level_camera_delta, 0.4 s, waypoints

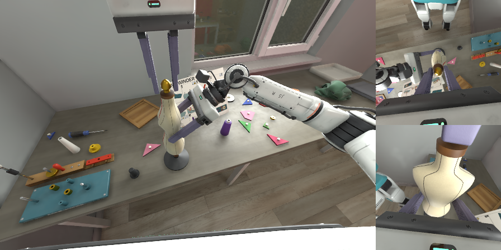R -60 340 281, -74 64 -18, -23 0 97, 86. L -56 173 282, 0 100 0, -97 0 -24, 37. Base. Camera 1352, 0 75 66, 100 0 0

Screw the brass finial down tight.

R500500500500501500490 L500499499500403500500 B500500500
